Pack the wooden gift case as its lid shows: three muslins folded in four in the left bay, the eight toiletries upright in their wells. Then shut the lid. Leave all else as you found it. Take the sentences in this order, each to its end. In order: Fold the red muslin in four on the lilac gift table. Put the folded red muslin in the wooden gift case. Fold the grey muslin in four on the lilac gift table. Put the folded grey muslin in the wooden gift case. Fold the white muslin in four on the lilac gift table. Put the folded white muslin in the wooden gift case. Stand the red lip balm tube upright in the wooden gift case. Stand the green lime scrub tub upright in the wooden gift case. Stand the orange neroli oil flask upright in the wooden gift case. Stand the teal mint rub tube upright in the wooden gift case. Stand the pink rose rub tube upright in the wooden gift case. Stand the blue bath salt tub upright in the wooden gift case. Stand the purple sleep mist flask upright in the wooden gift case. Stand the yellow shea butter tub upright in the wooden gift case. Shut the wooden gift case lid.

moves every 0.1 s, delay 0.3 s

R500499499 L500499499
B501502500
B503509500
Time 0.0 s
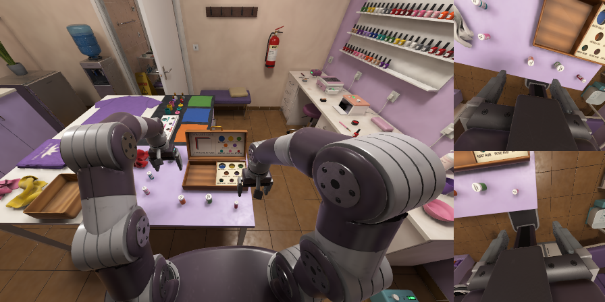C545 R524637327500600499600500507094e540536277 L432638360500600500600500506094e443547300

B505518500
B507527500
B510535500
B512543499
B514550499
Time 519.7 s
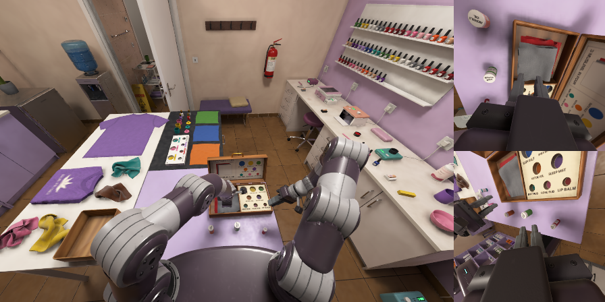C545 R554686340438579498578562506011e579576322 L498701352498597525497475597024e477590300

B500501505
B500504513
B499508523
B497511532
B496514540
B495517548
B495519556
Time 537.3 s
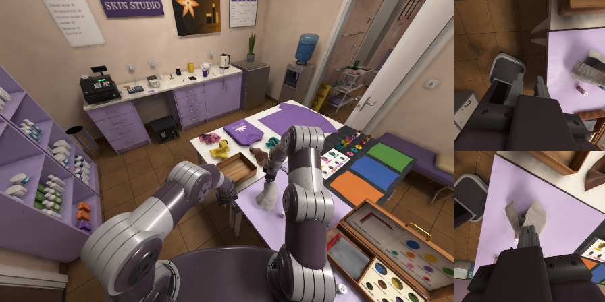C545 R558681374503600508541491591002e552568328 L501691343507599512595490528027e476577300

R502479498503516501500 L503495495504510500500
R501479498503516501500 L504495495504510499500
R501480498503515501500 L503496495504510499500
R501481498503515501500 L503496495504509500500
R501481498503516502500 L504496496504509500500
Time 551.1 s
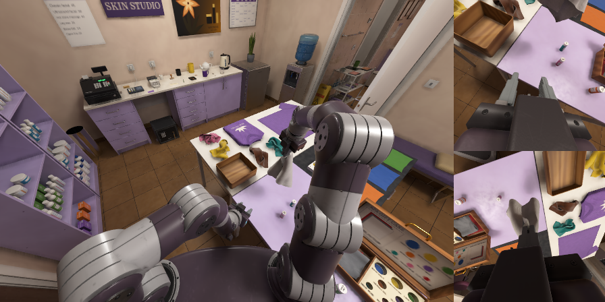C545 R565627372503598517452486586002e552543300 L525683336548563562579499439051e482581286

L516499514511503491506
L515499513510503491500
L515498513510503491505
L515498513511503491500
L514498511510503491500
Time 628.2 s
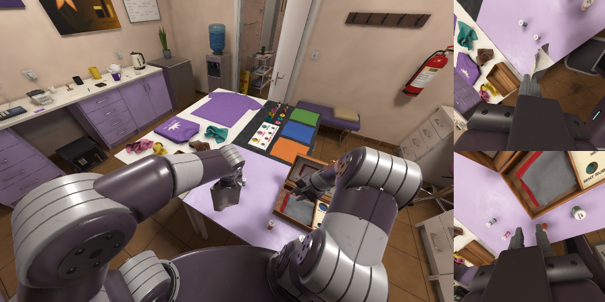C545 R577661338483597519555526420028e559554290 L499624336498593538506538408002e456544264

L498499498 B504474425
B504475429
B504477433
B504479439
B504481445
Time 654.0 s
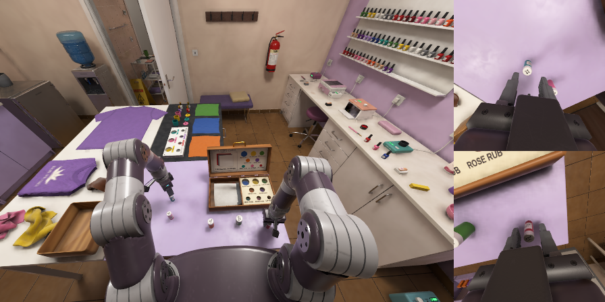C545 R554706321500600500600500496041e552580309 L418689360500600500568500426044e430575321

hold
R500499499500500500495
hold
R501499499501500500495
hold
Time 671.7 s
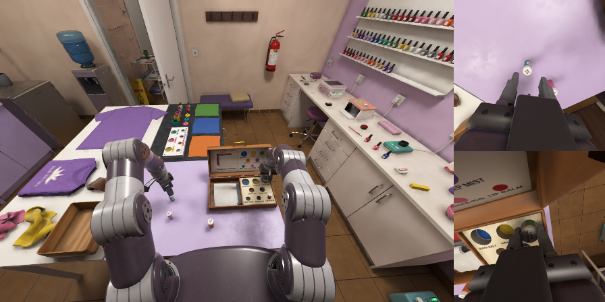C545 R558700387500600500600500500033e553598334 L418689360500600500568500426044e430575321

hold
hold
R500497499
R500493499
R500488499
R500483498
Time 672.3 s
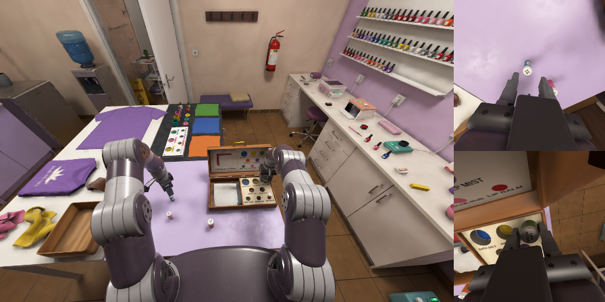C545 R558700386500600500600500500043e553598334 L418689360500600500568500426044e430575321

R500481499
R500482499
R499485498
R497489497500498500500
R492492493500496500500
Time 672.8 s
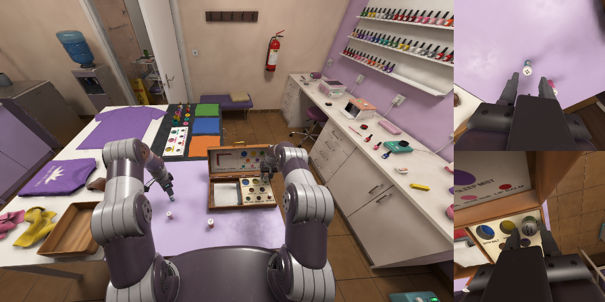C545 R558693386500600500600500500043e553592332 L418689360500600500568500426044e430575321

R485494487500496500500
R477494480499495500503
R471494475499495500500e484487487 Le500501502
R466495472500495500500
R462496469500495500500
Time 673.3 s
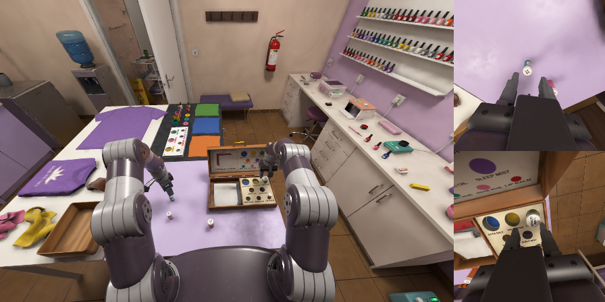C545 R553688382500600500600500506043e549585328 L418689360500600500568500426044e430575320

R460497467500495500500
R460497467499494501500
R461497468499494501500
R464498470499495501500
R466499472499496501500
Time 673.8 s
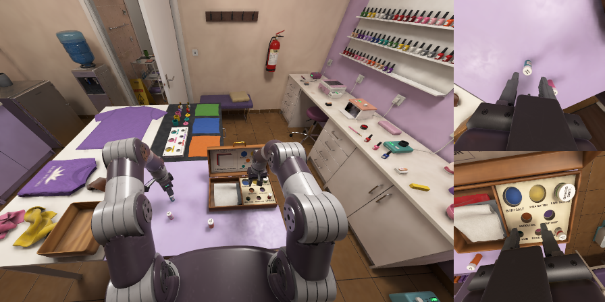C545 R533686366501600501599499516046e537577319 L418689360500600500568500426044e430575321

R468500474500496500500
R469501475500496500503
R469502475499496501500
R469503475499497501500
R469504475500497501500
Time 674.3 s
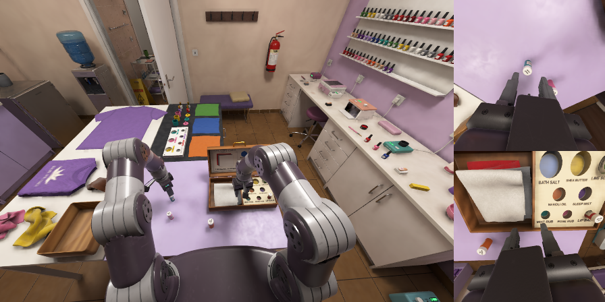C545 R513686350501600500597499525049e527572312 L418689360500600500568500426044e430575321

R468504475500496501500
R469505475500496501500
R469506475500497501500
R469506475499497501500
R469506476499496501500
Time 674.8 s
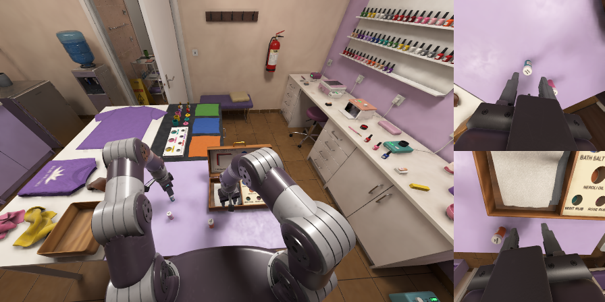C545 R496689336500600500595499531049e516573305 L418689360500600500568500426044e430575321

R470507477500496501500
R475507481500497501500
R483505486
R490502492500499501500
hold
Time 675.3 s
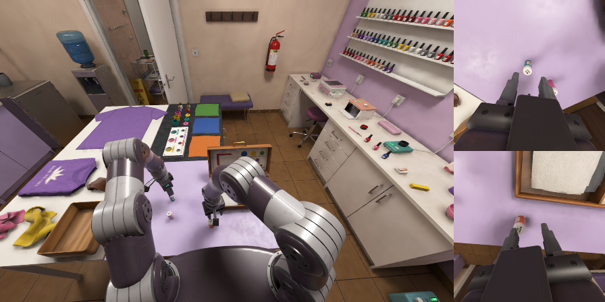C545 R480693324500600500593500537049e506576300 L418689360500600500568500426044e431575321

R500500499
hold
hold
R501499499
hold
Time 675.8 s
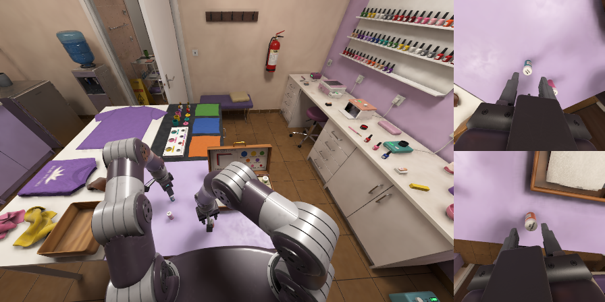C545 R478693322500600500592500538049e504576299 L418689360500600500568500426044e431575321

R501501499
R501504499
R502509500
R502514500
R502518500500500500500
R502519500
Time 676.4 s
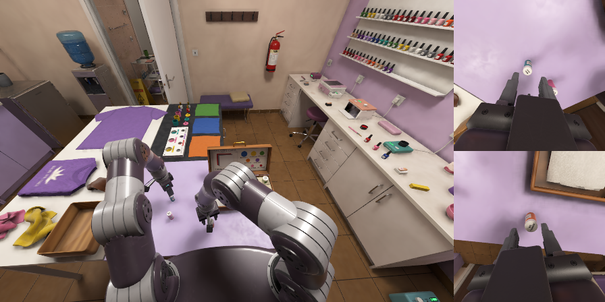C545 R478696322500600500592500538049e504578300 L418689360500600500568500426044e431575321

R502516500500499500500
R502511500
R502505499
R501501499
hold
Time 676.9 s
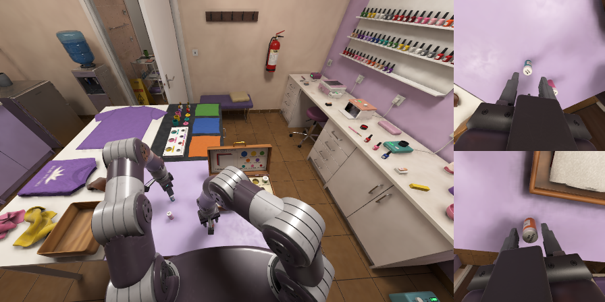C545 R478705323500600499592500539049e501586302 L418689360500600500568500426044e431575321

R501499499
R501499499500500500495
hold
R501499499500500500495
hold
R501499499500500500495
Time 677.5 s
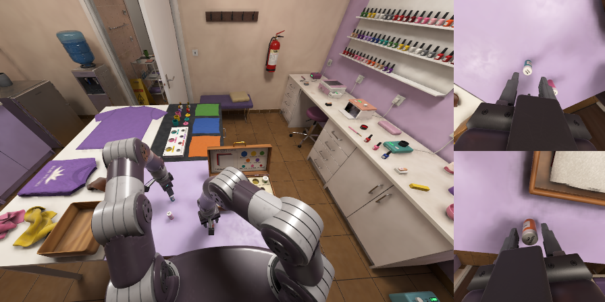C545 R478705323500600499592500539044e501586302 L418689360500600500568500426044e431575321

hold
R501500500500500500495
hold
R501499499500500500495
hold
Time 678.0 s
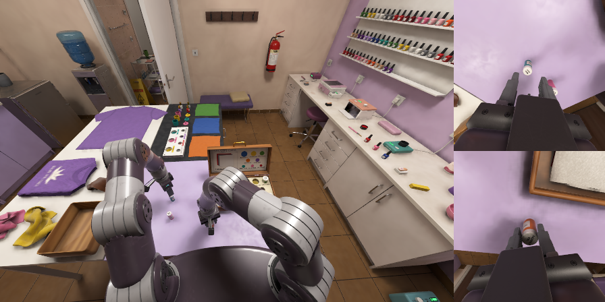C545 R478705322501600499592500539030e501586303 L418689360500600500568500426044e431575321

R501499499501500500495
hold
hold
R501494499500500501500
R501488500
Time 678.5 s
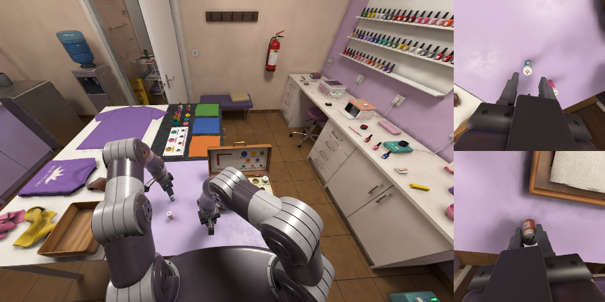C545 R478705322501600500592499539029e501586302 L418689360500600500568500426044e431575321

R502480500500501501500
R504473501500502500500
R509470506500503500500
R514470511500504500500
R519475515500505500500
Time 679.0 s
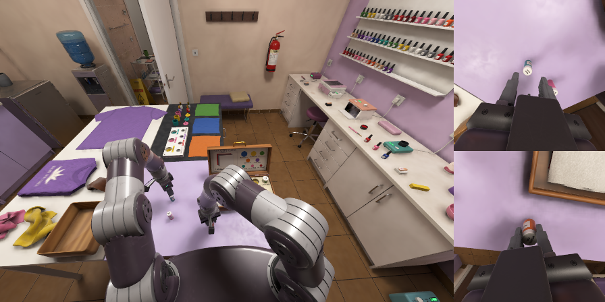C545 R479699323499600500593501538029e504579300 L418689360500600500568500426044e431575321

R522481518500505499500
R522489519500505499500e516496506 Le500501501
R523495518500504499500
R524497519500504500500
R526498520500504500500
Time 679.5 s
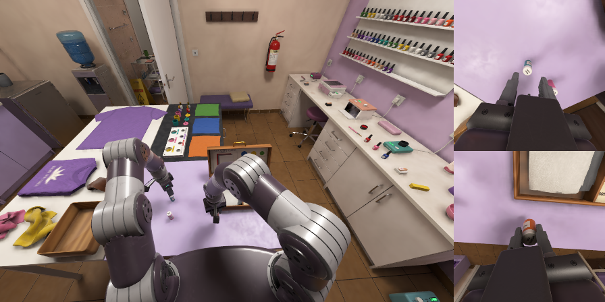C545 R488686332499600500596501529029e513571302 L418689360500600500568500426044e430575321

R527499520500503499500
R528499521501503499500
R528499521501504500500
R528499521501504500500
R528499521500504499500
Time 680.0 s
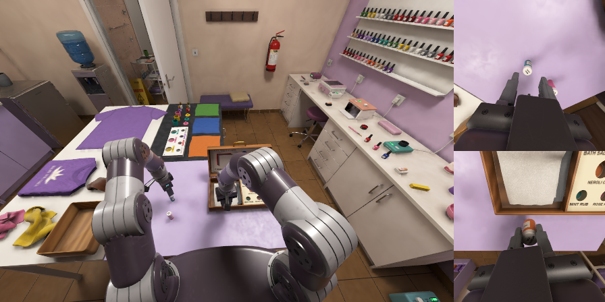C545 R501685342499600499597501524029e521571308 L418689360500600500568500426044e430575321

R528499520500504499500
R528500520501504499500
R529501521501504499500
R529502521500504500500
R529502520500504500500
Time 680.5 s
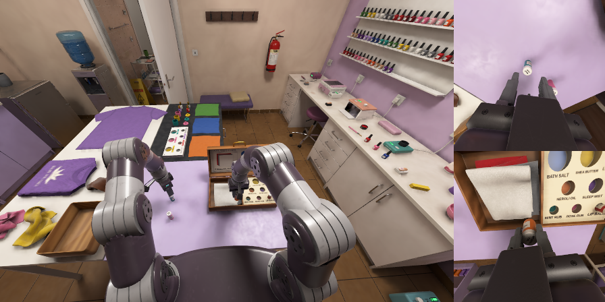C545 R517685355499600500599501515029e530573314 L418689360500600500568500426044e430575321

R527503519501504499500
R524505518501504499500
R520507515
R515509513501501500500
R510508508
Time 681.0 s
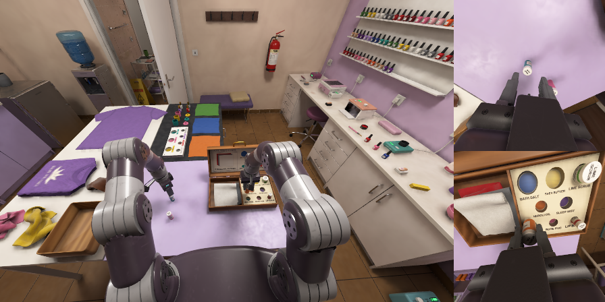C545 R530686365499600500600501508029e538577321 L418689360500600500568500426044e430575321

R506506504
R502503502
hold
R500499499
hold
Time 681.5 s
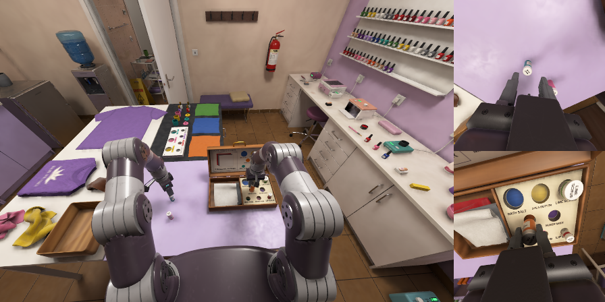C545 R536691370499600500600501507029e540582324 L418689360500600500568500426044e430575321

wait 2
R500501498
R500503497
R500504497
R500504498
R501504499
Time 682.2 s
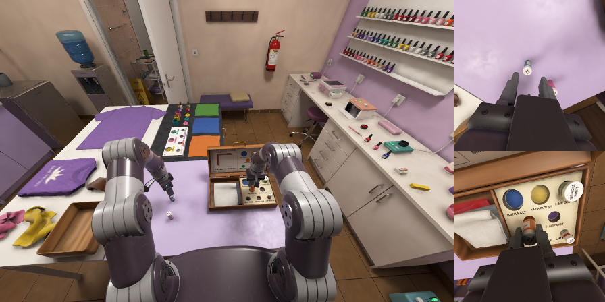C545 R536691370499600500600501507029e540582324 L418689360500600500568500426044e430575321

R501504499
R500503499
R500503499
R500504499
R501504499
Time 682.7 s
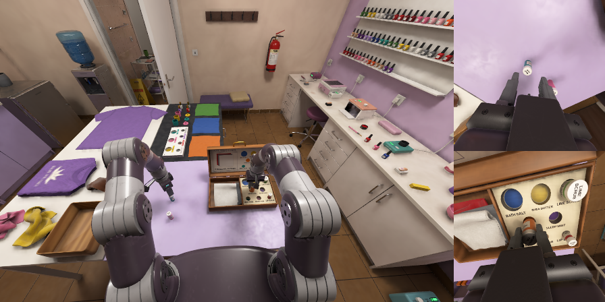C545 R536694370499600500600501507029e540584325 L418689360500600500568500426044e430575321

R501504499
R500504499
R500504499
R500503499
R500503499
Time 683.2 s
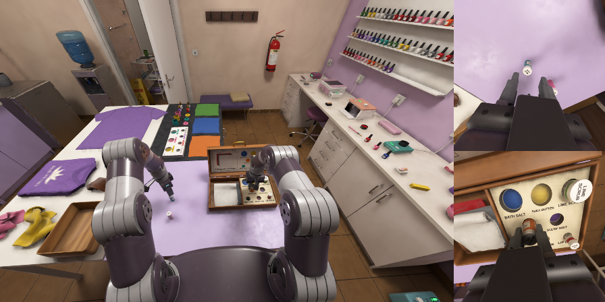C545 R536697370499600500600501507029e540586326 L418689360500600500568500426044e430575321

R500504499
R501504499
R501503499
hold
R500500499
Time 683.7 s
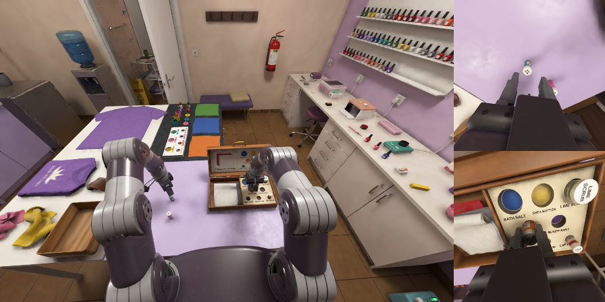C545 R536700370499600500600501507029e540588327 L418689360500600500568500426044e430575321

hold
hold
R500500499500500500510
hold
hold
hold
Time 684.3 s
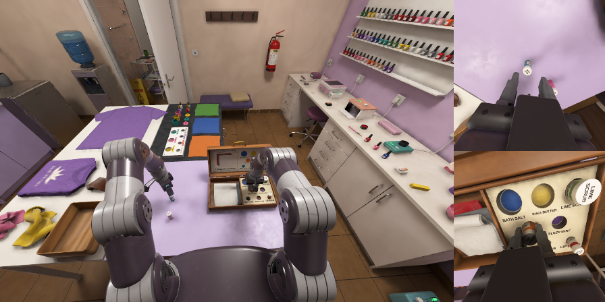C545 R536700370500600500600500507037e540589327 L418689360500600500568500426044e430575321

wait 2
R501497499
R501495499
R500491499
R500486499
R500483499
R500482499
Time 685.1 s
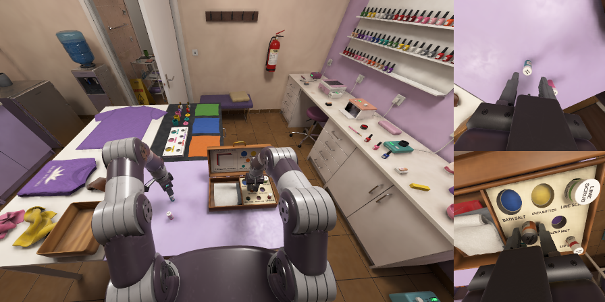C545 R536698370499600500600501507039e540587326 L418689360500600500568500426044e430575321

R502483498500501500500
R504483497
R511482493499502500503
R521482486499503500500
R530483480500503500500
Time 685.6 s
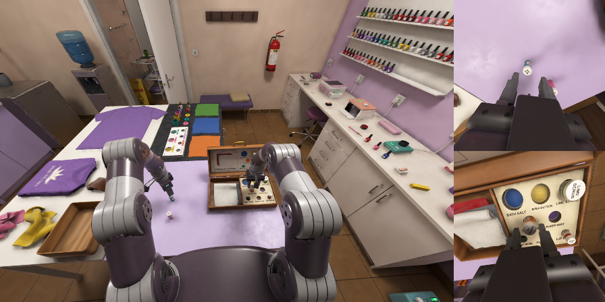C545 R537689370499600501600500506039e541580323 L418689360500600500568500426044e430575321

R535485476500503500500
R535487475500503499500
R532489475499503499500
R529491475499503499503
R528493475499504500500
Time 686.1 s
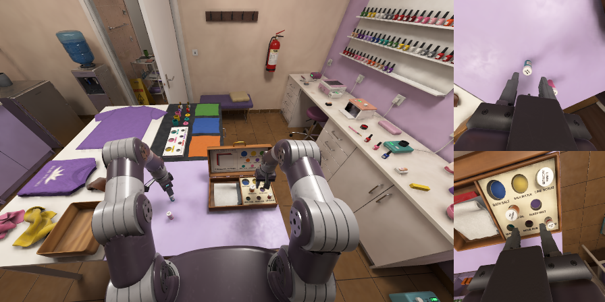C545 R552681360499600501600501500042e549570315 L418689360500600500568500426044e430575321

R528493475500504500500
R528494473500503499500
R527495472499503499500
R527495472499503499500e511495482 Le500501501
R526496471499503500500
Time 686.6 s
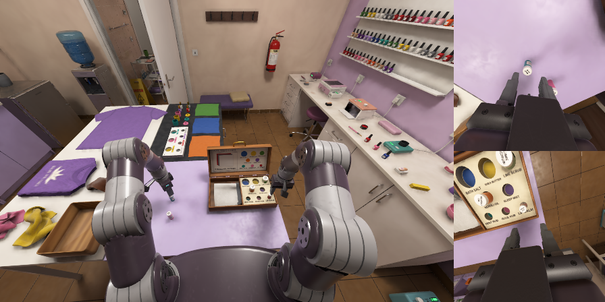C545 R566677348499600501600501494045e557564306 L418689360500600500568500426044e430575321

R525497471500503500500
R521498475500503499500
R515499482
R508499490499501499500
R503499496
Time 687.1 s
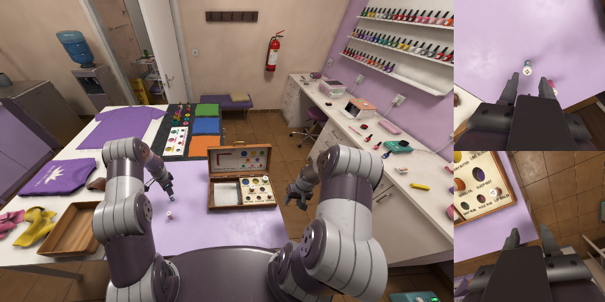C545 R580675333499600501599501488045e563561297 L418689360500600500568500426044e430575321

hold
hold
L500502499
L500506499
L499512500
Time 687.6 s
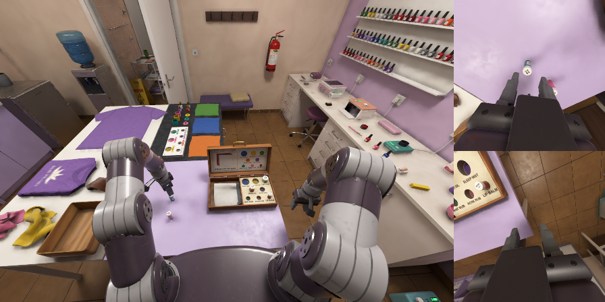C545 R583675330500600500599500487045e564560296 L418689360500600500568500426044e430575321

L499516500
L499519500
L499519500
L499519500
L499517500
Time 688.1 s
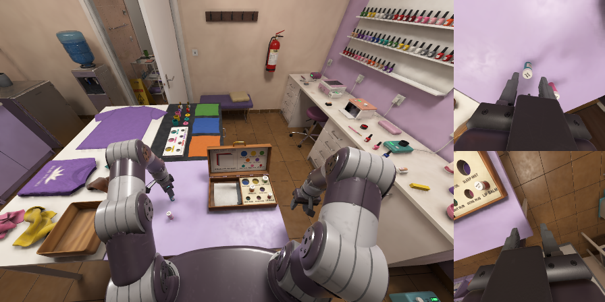C545 R583675330500600500599500487045e564560296 L417695360500600500568500426044e429581324

L499513499
L500508499501499499500
L500503499
L500500499500500500500
hold
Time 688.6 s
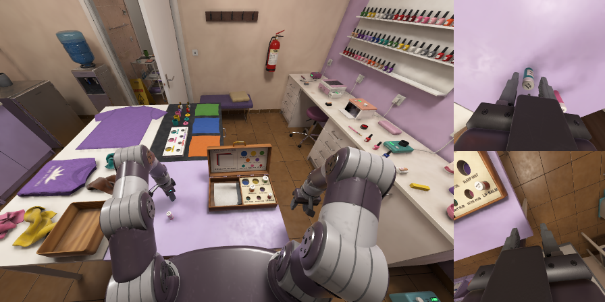C545 R583675330500600500599500487045e564560296 L417704360500600500568500426044e428587326

L500499499500500500495
hold
L500499499500500500495
hold
L500499500500500500495
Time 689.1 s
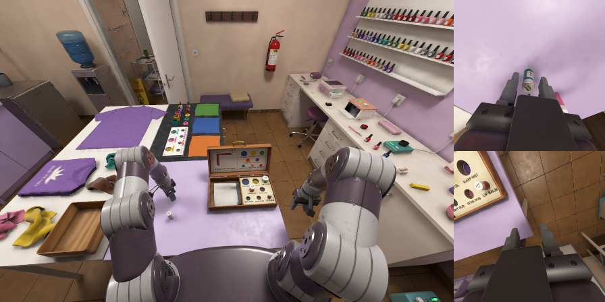C545 R583675330500600500599500487045e564560296 L417705360500600500568500427039e428588326

hold
L500499499500500500495
hold
L500499499501500500495
hold
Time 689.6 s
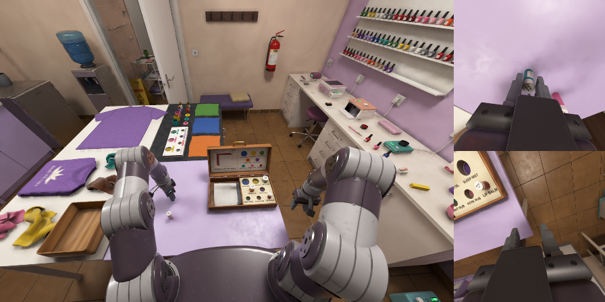C545 R583675330500600500599500487045e564560296 L417705361500600500568500427024e428588326

L500499499500500500500
hold
L500499499500500500495
hold
hold
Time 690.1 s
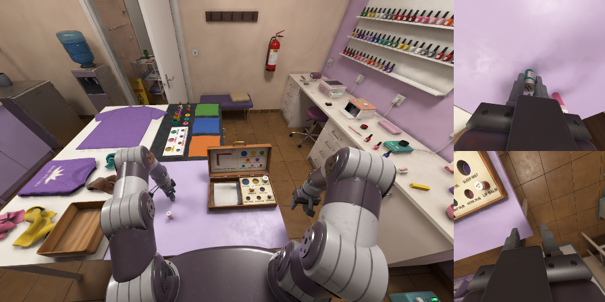C545 R583675330500600500599500487045e564560296 L417705361500600500568500427023e428588326

L500494499
L500487499
L502479499
L506474498
L515471496500499500500
L524472495499498500500
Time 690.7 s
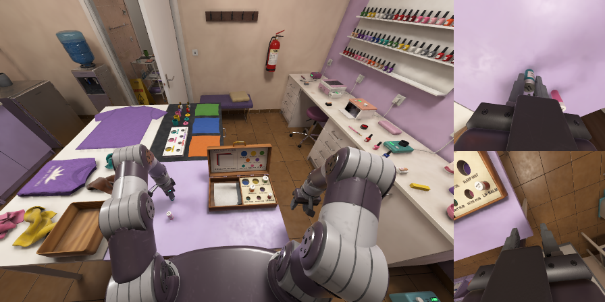C545 R583675330500600500599500487045e564560296 L417700360500600501568500427023e429583325

L531477495499498500500
L535483496500498500500
L536489496
R500499499 L535494496500499499500
L534496496500498499500
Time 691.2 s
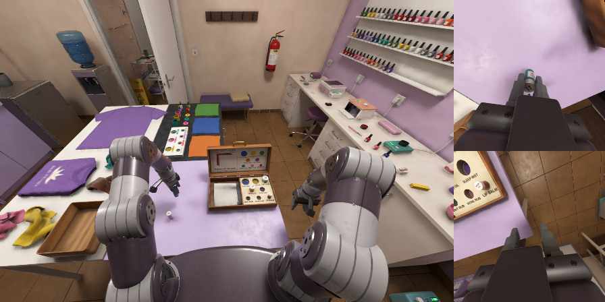C545 R583675330500600500599500487045e564560296 L431687359499600501570501429023e438571321

L535497496499498500500
L536497496
L537497497500499499500
L538498497501498499500
L538498497500498500500
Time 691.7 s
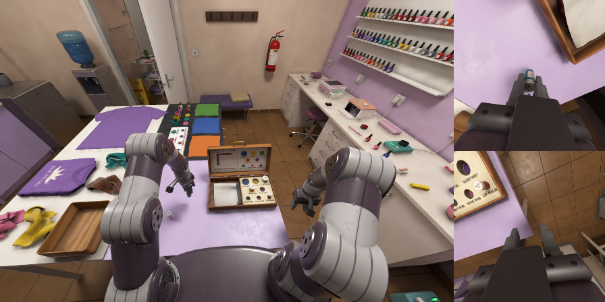C545 R583675330500600500599500487045e564560296 L450685357499600500572500431023e451568320

L538498497500498499500
L538498498500498499500
L537499498
L537499498500499499500
L537499499500498499500
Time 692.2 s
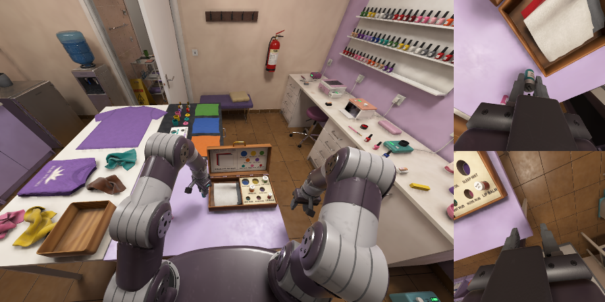C545 R583675330500600500599500487045e563560296 L474684356499600500575501434023e464568318

L537499499500498500500
L538500500
L538500500500499499500
L539501500501498499500
L539502500
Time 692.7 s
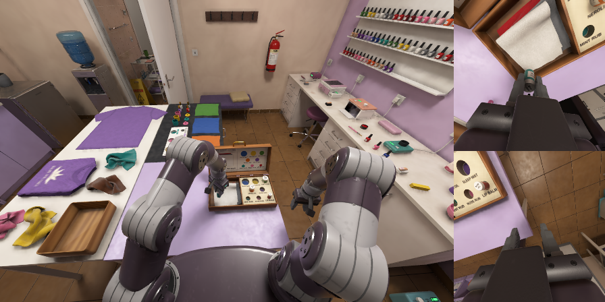C545 R583675330500600500599500487045e563560296 L493684356499600500576501436023e476572317

L538502501500498499500
L537502501
L534504501500499499500
L532505501501499499500
L527507501
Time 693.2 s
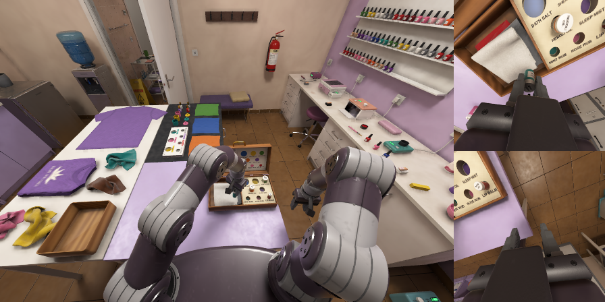C545 R583675330500600500599500487045e563560296 L516685357499600500579500438023e488578315

L522508501500499500500
L514509501
L508507500
hold
L500500499
